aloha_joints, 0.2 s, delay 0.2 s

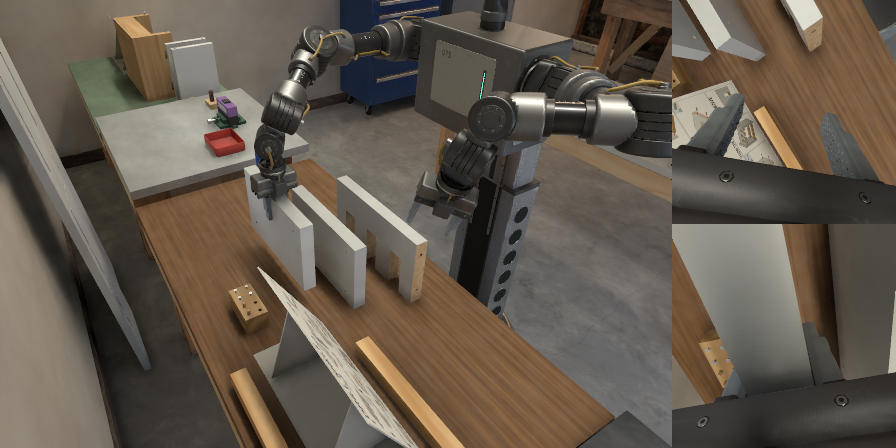R joints 98 -2 -127 55 -63 27 -119, 646 -96 210, 0 0 -100, -100 0 0, 35. L joints 117 56 -113 116 -64 24 17, 469 294 346, 0 -37 -93, -69 68 -26, 72. Torso joints 807. Base. Camera 1056 888 937, -42 -69 -59, -85 52 -1
[2.047, 0.977, -1.972, 2.020, -1.114, 0.420, 0.301, 0.65, 1.713, -0.034, -2.210, 0.956, -1.098, 0.477, -2.079, 0.32, 0.807, 0.000, 0.000, 0.000]

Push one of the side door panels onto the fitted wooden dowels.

[2.042, 0.974, -1.968, 2.022, -1.109, 0.410, 0.324, 0.65, 1.733, -0.024, -2.195, 0.980, -1.114, 0.474, -2.058, 0.00, 0.808, 0.000, 0.000, 0.000]
